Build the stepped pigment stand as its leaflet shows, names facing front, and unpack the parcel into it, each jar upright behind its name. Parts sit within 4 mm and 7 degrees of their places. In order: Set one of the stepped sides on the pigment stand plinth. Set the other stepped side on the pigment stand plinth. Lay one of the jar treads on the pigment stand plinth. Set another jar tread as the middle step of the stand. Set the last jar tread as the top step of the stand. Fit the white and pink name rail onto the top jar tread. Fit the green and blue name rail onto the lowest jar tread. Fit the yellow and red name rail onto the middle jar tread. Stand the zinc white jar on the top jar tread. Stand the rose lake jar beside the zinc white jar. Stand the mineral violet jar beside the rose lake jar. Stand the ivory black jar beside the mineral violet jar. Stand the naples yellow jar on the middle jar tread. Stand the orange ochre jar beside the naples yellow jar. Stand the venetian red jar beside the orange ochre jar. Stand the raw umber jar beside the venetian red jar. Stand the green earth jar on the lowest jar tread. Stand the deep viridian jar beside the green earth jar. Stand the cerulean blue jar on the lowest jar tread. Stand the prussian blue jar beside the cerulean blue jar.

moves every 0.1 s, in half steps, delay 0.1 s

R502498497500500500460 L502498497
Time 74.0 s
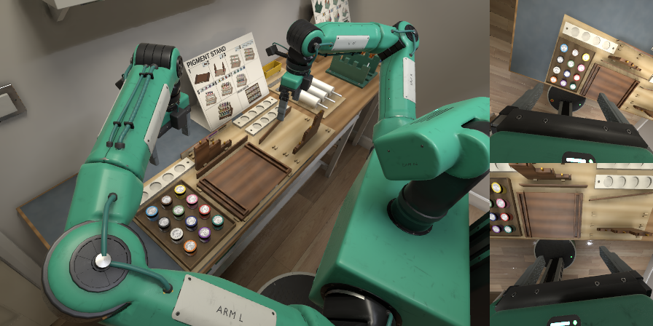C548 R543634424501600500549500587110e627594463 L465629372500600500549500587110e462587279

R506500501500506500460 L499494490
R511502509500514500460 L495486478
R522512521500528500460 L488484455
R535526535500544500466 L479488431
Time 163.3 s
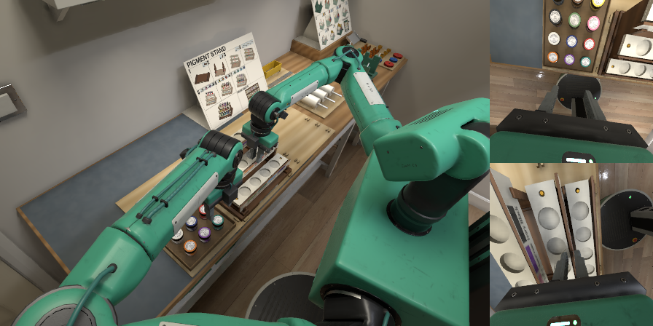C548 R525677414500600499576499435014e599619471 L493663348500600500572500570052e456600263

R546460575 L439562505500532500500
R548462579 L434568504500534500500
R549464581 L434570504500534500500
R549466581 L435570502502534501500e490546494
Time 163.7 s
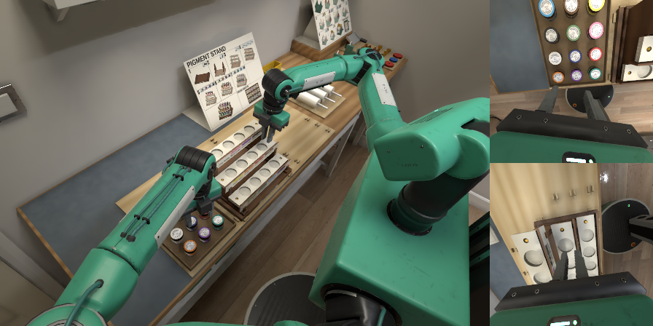C548 R533670430500600499576499435014e614619472 L480676350501600499585500552052e453609261

R549468581 L440568503502532501500e491540495
R550468582 L442566502502528501500e493542500
R550470582 L457554502500522500500e494532501
R549472581 L472538499499514502500
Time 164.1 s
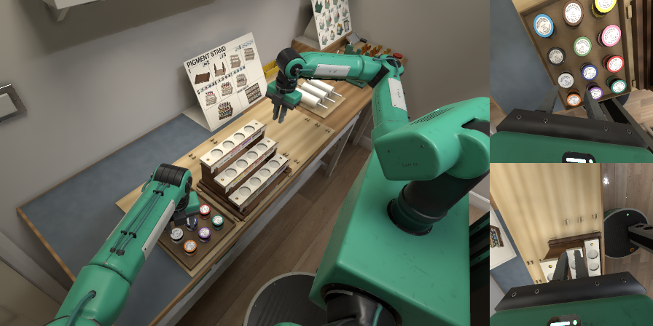C548 R545662451500600499576499435014e635625469 L467692351501600499595499530052e450620260

R547474580 L488520500501506503500
R544480574 L498510499502502501500
R534488556
R523494535 L500502496
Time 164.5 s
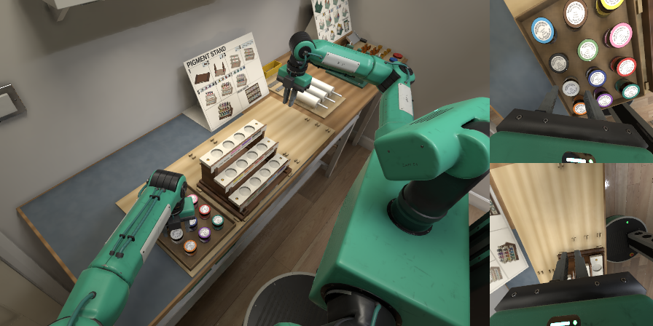C548 R555658467500600499576499435014e644628467 L465695351500600500596500527052e450622260

R509500515
R503504502
L501498498
R499500497
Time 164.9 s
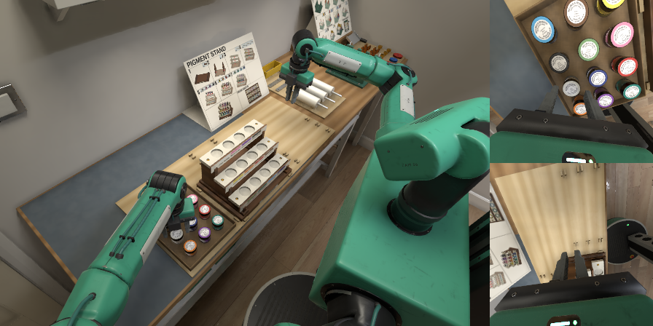C548 R556659470500600499576499435014e646629466 L465696351500600500596500527052e450622260

hold
hold
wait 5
L500508500
L500518500
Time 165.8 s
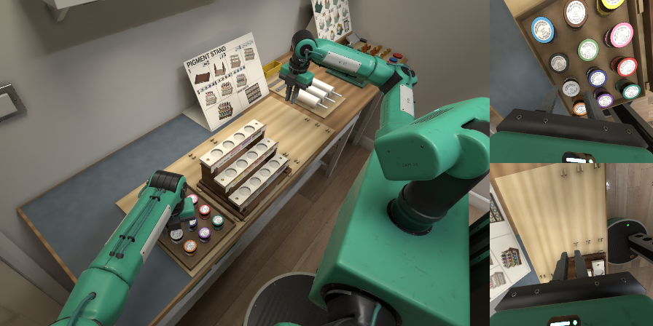C548 R556659470500600499576499435014e645629466 L465696351500600500596500527052e450622261

L498524499
L499526497
L501520498
L501510498
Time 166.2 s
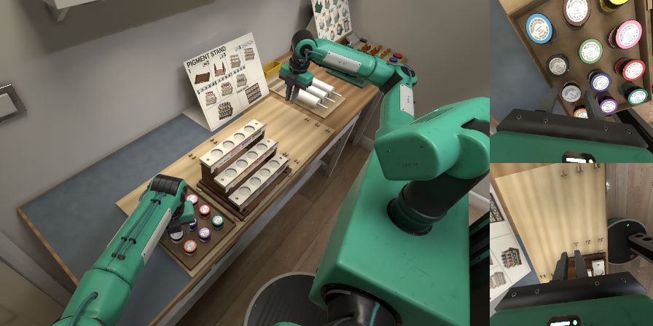C548 R556659470500600499576499435014e645629466 L465701351500600500596500527052e450625261

hold
hold
L499498497502500501460
L499498497502500501460
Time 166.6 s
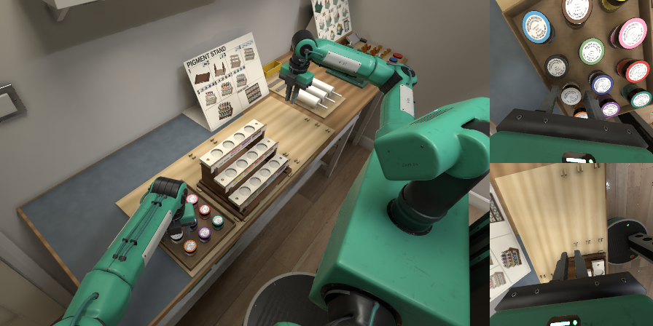C548 R556659470500600499576499435014e645629466 L465702351500600500596500527052e450626261

L501498498500500500460
L501498498500500500490
L501498498500500500490
L502498497500500500490
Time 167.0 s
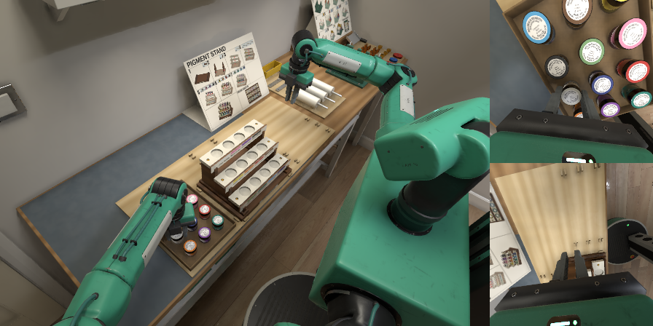C548 R556659470500600499576499435014e645629466 L465702351500600500596500527037e450626261

hold
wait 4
L499482497
L500462500
L506434506e504466505
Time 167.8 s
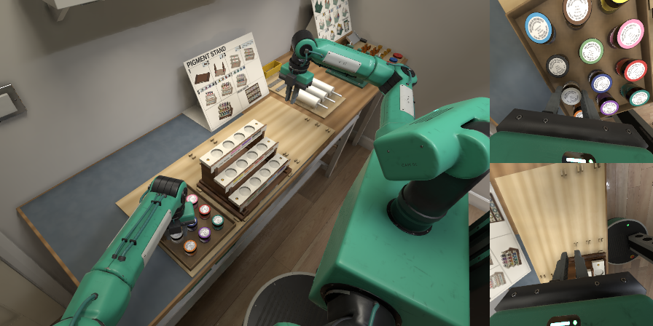C548 R556659470500600499576499435014e645629466 L464698352500600500596500527037e450624261

L509414515e506454513
L516406531500498500500e507456530
L524410545e508460547
L528420557e512460561
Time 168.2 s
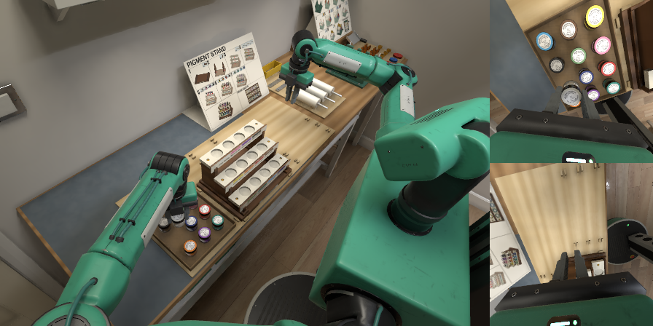C548 R556659470500600499576499435014e645629466 L468679358500600500596500528037e451614267

L532428567500498500500e516462573
L537438574e520466583
L538444580500498500500
L540454583502496501500
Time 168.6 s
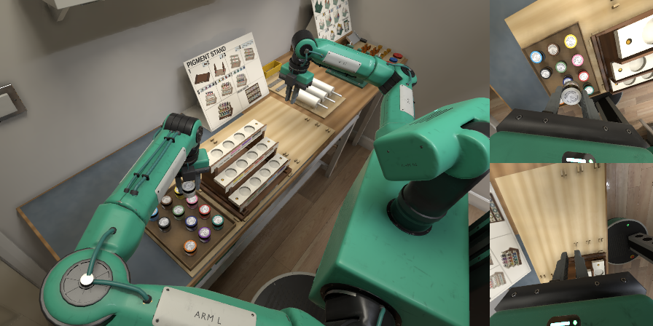C548 R556659470500600499576499435014e645629466 L474667373500600499596500529037e454608279

L543462587
L543470590502498501500e539486594
L543478590e543490594
L543492587500496500500e544504593
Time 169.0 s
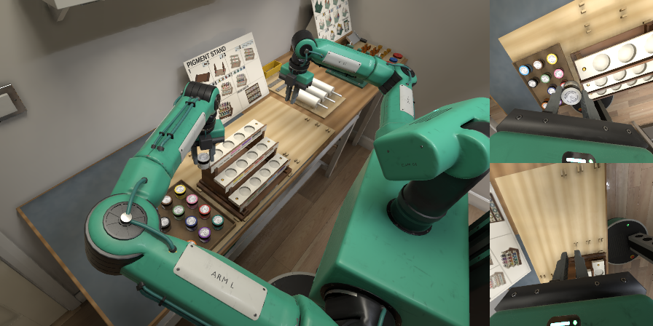C548 R556659470500600499576499435014e645629466 L485659396500600499595500531037e464603304

L540506581e544512585
L529520560e534516563
R500496496 L515528533
L505522510
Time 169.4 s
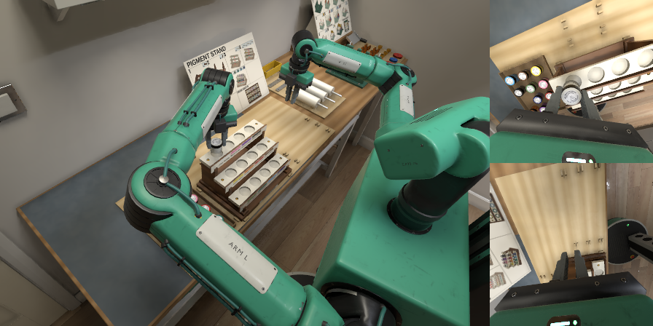C548 R556659470500600499576499435014e645629467 L491663410500600499595500532037e471606318

L501510498
L500504496
hold
hold
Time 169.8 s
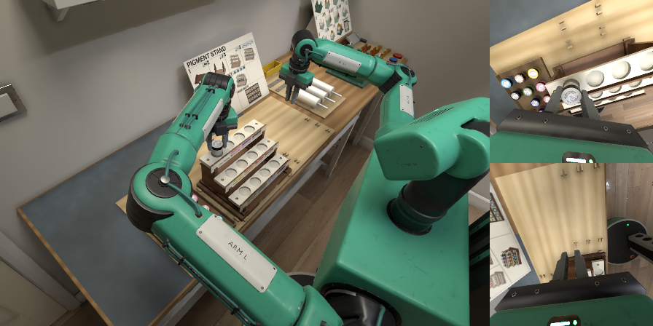C548 R556659470500600499576499435014e645629466 L491664410500600499595500532037e470607318

hold
hold
L502508497
L502516497
L499514497
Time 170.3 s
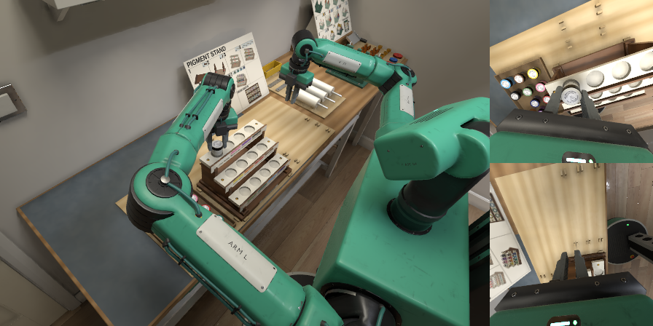C548 R556659470500600499576499435014e645629466 L492666410500600499595500532037e470608319

L499508497502498501515
hold
L502498497500500500500
hold
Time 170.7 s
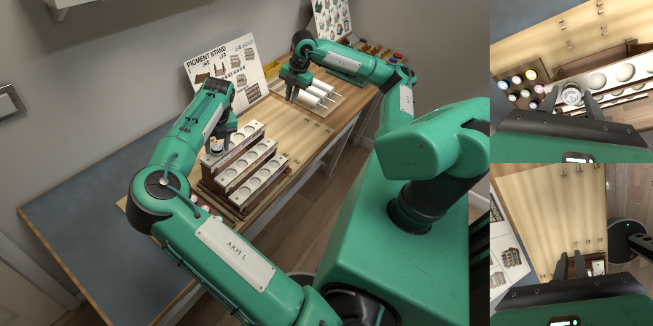C548 R556659470500600499576499435014e645629466 L491668410500600500594500533052e470608318

hold
hold
L500482496
L498462492
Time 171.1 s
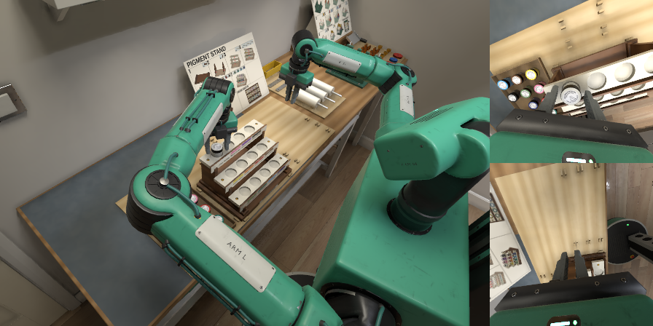C548 R556659470500600499576499435014e645629466 L491666410500600499594500533052e470608318

L483450473500506500500e493476477
L469452451500510500500e481476455
L454474430500514500500e465490434
L444502416500516500500e456506422
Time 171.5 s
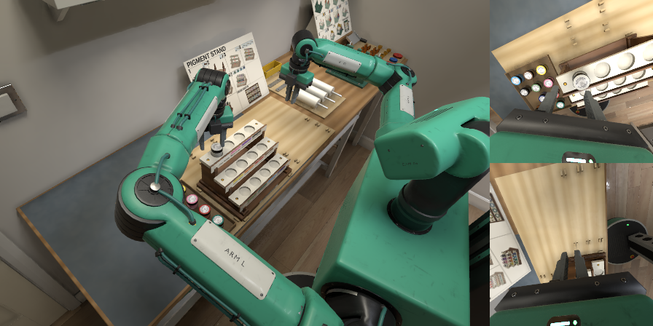C548 R556659470500600499576499435014e645629467 L485658400500600500596501526052e465603308

L444532416500516500500e455522421
L450556425498516499500e460536431
L463578445498512499500e470544453
L477594465500506500500e477552472
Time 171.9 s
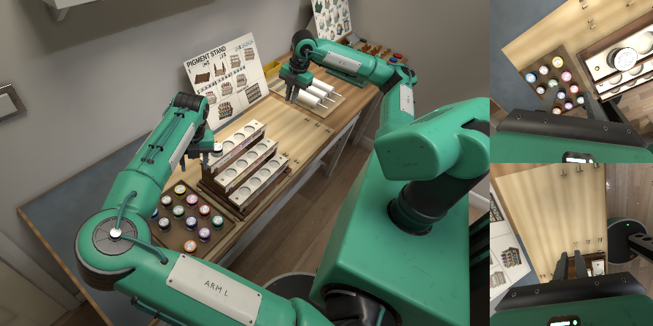C548 R556659469500600499576499435014e645629466 L475667386500600500599500516052e458607295

L490602482e485554493
L497598493e491552506
L500580496e495544509
L502556497e498532508
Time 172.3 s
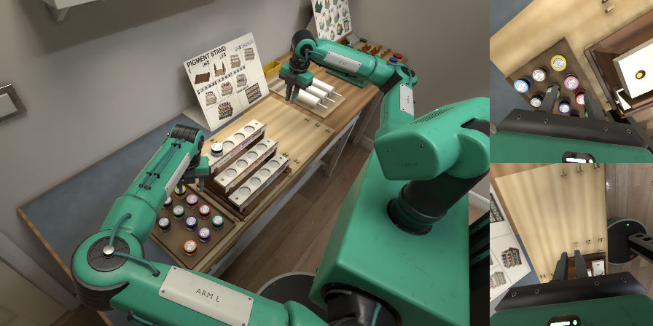C548 R556659470500600499576499435014e645629466 L473691383500600500599500514052e454621292

L501530498e500516507
L501510498
L501502498
hold
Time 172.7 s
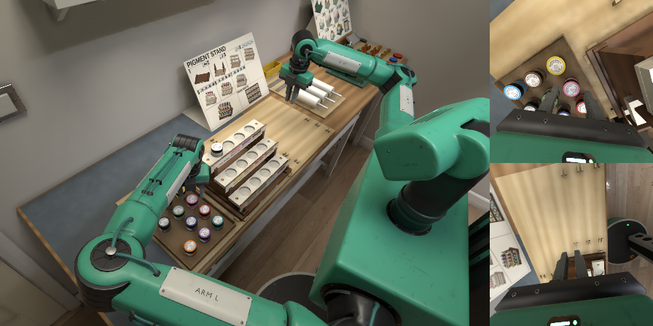C548 R556659470500600499576499435014e645629466 L473695383500600500599500515052e454622292

L499500497
hold
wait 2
L502508497
L501518498
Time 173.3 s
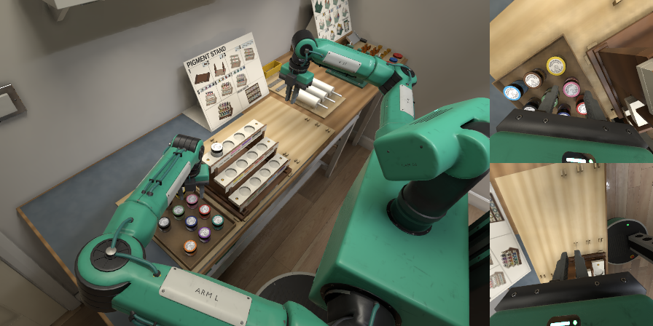C548 R556659470500600499576499435014e645629466 L472695383500600500599500515052e454623292

L499526497
L499526497
L501518498
L501508498
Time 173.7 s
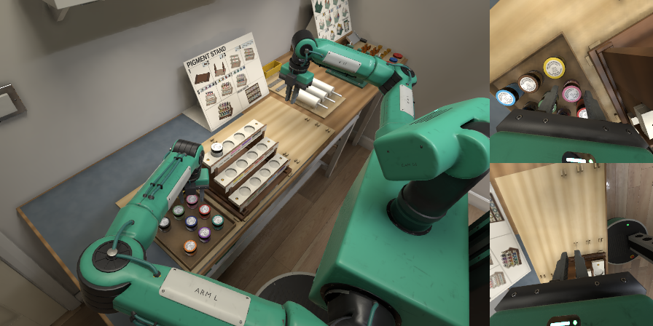C548 R556659470500600499576499435014e645629466 L472701383500600500599500515052e454626293

L501502498
hold
L501498498500502500460
L502498497500502500460
